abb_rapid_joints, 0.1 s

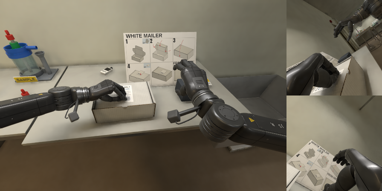R joints 78 61 -71 137 -7 -72 83, 547 -200 203, 82 2 -57, 57 1 82, 70, tips 15 4 124, 21 89 125, 4 89 125, -13 90 122, -28 92 108. L joints 99 39 -105 86 14 27 71, 585 7 97, 20 -68 -70, -20 68 -71, 0, tips 14 -48 121, 22 -53 126, 3 -51 126, -13 -47 121, -27 -49 109. Torso joints 178. Base. Head -8 31. Camera 168 -13 468, 75 -12 -65, -14 -99 2
T_ROB_R: MoveAbsJ [78.2,61.5,-70.7,137.1,-6.8,-72.0,82.9], vmax, fine, tool0;
T_ROB_R: g_MoveTo 69.7;
T_ROB_R: Set_thumb [15.0,4.4,123.7];
T_ROB_R: Set_index [20.8,88.8,125.1];
T_ROB_R: Set_middle [4.1,89.4,125.0];
T_ROB_R: Set_ring [-12.7,89.9,121.7];
T_ROB_R: Set_little [-27.7,91.6,108.4];
T_ROB_L: MoveAbsJ [99.3,39.1,-105.2,86.3,14.2,27.0,70.8], vmax, fine, tool0;
T_ROB_L: g_MoveTo 0.0;
T_ROB_L: Set_thumb [13.6,-47.6,121.5];
T_ROB_L: Set_index [21.8,-52.7,126.4];
T_ROB_L: Set_middle [3.3,-51.2,126.0];
T_ROB_L: Set_ring [-12.6,-46.8,120.8];
T_ROB_L: Set_little [-27.3,-49.3,109.4];
Set_torso [178.1];
Set_base [0.0,0.0,0.0];
Set_head [-8.1,31.0];

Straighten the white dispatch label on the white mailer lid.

T_ROB_R: MoveAbsJ [78.3,61.4,-70.6,137.1,-6.8,-72.0,82.9], vmax, fine, tool0;
T_ROB_R: Set_thumb [15.0,4.2,123.7];
T_ROB_R: Set_index [20.7,89.0,125.1];
T_ROB_R: Set_middle [4.2,89.0,125.0];
T_ROB_R: Set_ring [-12.6,89.3,121.6];
T_ROB_R: Set_little [-27.6,91.5,108.5];
T_ROB_L: MoveAbsJ [99.0,39.7,-105.2,87.6,13.6,26.4,71.1], vmax, fine, tool0;
T_ROB_L: g_MoveTo 0.6;
T_ROB_L: Set_thumb [15.0,-46.9,122.0];
T_ROB_L: Set_index [20.6,-44.8,123.8];
T_ROB_L: Set_middle [3.8,-47.5,124.3];
T_ROB_L: Set_ring [-12.5,-47.0,121.5];
T_ROB_L: Set_little [-27.4,-49.3,109.4];
Set_head [-8.0,31.0];
